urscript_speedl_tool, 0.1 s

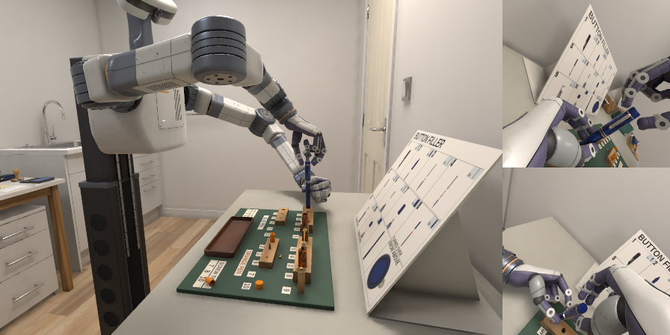R 163 143 842, 1 100 -2, 100 -2 -5, 20, tips 15 29 124, 24 65 125, 7 65 125, -10 40 65, -21 39 58. L 168 234 845, -59 0 -81, -81 0 59, 9, tips 15 -35 125, 25 -58 125, 6 -59 125, -10 -43 56, -22 -41 51. Base. Camera 1121, -1 18 98, 100 3 0

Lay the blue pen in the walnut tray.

speedl(in_tool([0.000, 0.000, 0.000, 0.02, 0.02, -1.73]), a=5) # right
rq_move(200) # right
set_thumb([0.000, 0.000, 0.000]) # right
set_index([0.000, 0.000, 0.000]) # right
set_middle([0.000, 0.000, 0.000]) # right
set_ring([0.000, 0.000, 0.000]) # right
set_little([0.002, -0.001, 0.010]) # right
speedl(in_tool([0.000, 0.000, 0.000, 0.00, 0.00, 0.00]), a=5) # left
rq_move(255) # left
set_thumb([0.000, 0.000, 0.000]) # left
set_index([0.000, 0.000, 0.000]) # left
set_middle([0.000, 0.000, 0.000]) # left
set_ring([0.000, 0.000, 0.000]) # left
set_little([0.000, 0.000, 0.000]) # left
set_base([0.000, 0.000, 0.00])
